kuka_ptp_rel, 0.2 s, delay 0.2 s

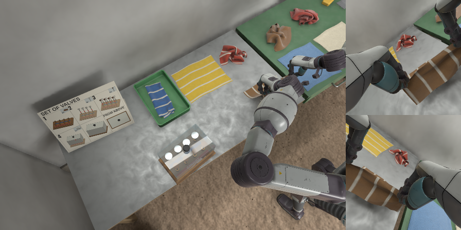R joints 141 49 -96 127 65 -81 81, 669 -99 158, 0 0 -100, 100 0 0, 0, tips 20 49 153, 31 57 153, 7 61 153. L joints 151 48 -108 125 69 -67 73, 685 92 156, 0 0 -100, -98 18 0, 0, tips 20 -51 153, 31 -59 154, 6 -61 154. Torso joints 291. Base. Camera 415 822 1268, 37 -20 -91, -58 -81 -6

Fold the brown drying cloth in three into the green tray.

R: PTP_REL {A1 1.36, A2 -0.07, A3 1.38, A4 -1.85, A5 2.55, A6 -0.17, A7 -3.01}
L: PTP_REL {A1 -0.33, A2 -0.36, A3 3.22, A4 -1.38, A5 1.83, A6 -2.60, A7 -0.98}
